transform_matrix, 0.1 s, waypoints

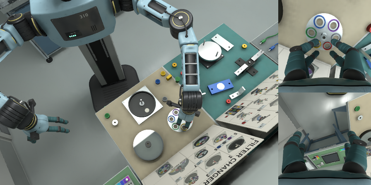R 528 -214 234, 0 0 -100, 0 100 0, 112, tips 19 -66 131, 19 66 131, -19 66 131, -19 -66 131. L 589 332 54, 0 0 -100, -77 64 0, 29, tips 19 23 131, 19 -22 131, -19 -23 131, -19 22 131. Base. Camera 827 139 995, -41 3 -91, 28 96 -10
right matrix: -1.000 0.000 -0.002 0.528 0.000 1.000 0.000 -0.214 0.002 0.000 -1.000 0.234; gripper: 0.112; thumb: 0.019 -0.066 0.131; index: 0.019 0.066 0.131; middle: -0.019 0.066 0.131; ring: -0.019 -0.066 0.131
left matrix: -0.641 -0.768 -0.004 0.589 -0.768 0.641 0.000 0.332 0.002 0.003 -1.000 0.054; gripper: 0.029; thumb: 0.019 0.023 0.131; index: 0.019 -0.022 0.131; middle: -0.019 -0.023 0.131; ring: -0.019 0.022 0.131
base: 0.000 0.000 0.000

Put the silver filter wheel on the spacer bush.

right matrix: -1.000 0.000 -0.001 0.528 0.000 1.000 0.000 -0.215 0.001 0.000 -1.000 0.234
left matrix: -0.647 -0.762 0.002 0.589 -0.762 0.647 0.006 0.329 -0.006 0.002 -1.000 0.035; gripper: 0.030; thumb: 0.018 0.024 0.131; middle: -0.019 -0.022 0.131
base: 0.000 -0.001 -0.001
